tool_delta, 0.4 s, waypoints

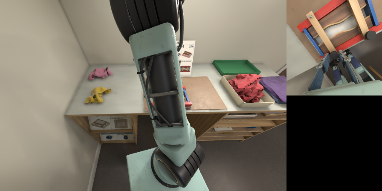R 131 574 429, 0 100 0, 97 0 -23, 37. Base. Camera 670, 0 77 64, 100 0 0

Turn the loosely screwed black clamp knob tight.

R500500500499500450507 B500500500
